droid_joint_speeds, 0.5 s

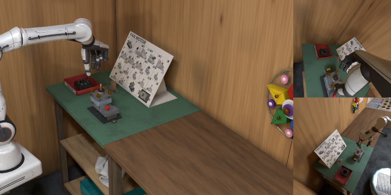R joints 10 -6 101 9 68 -67, 577 16 257, 1 1 -100, 87 49 1, 60, tips 21 25 177, 34 107 178, 9 107 178, -14 57 93, -31 57 83. Torso joints 366. Camera -601 -1577 1217, 61 62 -49, 72 -69 2

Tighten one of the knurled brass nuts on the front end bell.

[0.00, -0.01, -0.02, -0.04, 0.02, 0.04, 0.56, 0.000, 0.000, 0.000, 0.000, 0.000, 0.000, 0.000, 0.000, 0.000, 0.000, 0.000, 0.000, 0.002, -0.002, 0.001, 0.000]
